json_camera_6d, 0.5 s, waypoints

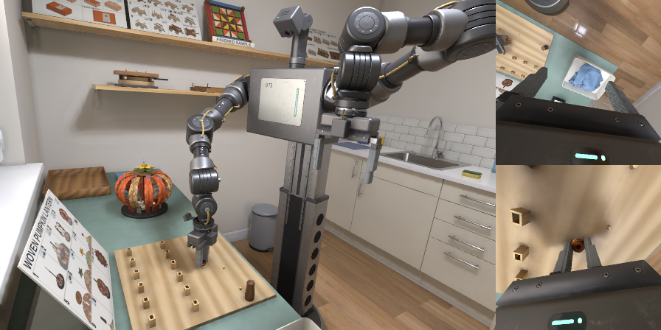R -156 327 963, -7 96 25, 45 -20 87, 23. L 206 13 621, -7 96 26, 70 23 -67, 110. Base. Camera 598, 7 -96 -25
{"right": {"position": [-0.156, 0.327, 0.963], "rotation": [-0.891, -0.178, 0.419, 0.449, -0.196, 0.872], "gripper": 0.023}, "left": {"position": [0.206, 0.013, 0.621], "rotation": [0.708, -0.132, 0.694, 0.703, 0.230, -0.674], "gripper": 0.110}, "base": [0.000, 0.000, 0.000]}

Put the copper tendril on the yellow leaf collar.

{"right": {"position": [-0.155, 0.294, 0.955], "rotation": [-0.889, -0.179, 0.422, 0.452, -0.196, 0.870], "gripper": 0.000}, "left": {"position": [0.206, 0.013, 0.621], "rotation": [0.708, -0.131, 0.694, 0.703, 0.229, -0.674], "gripper": 0.110}, "base": [0.000, 0.000, 0.000]}
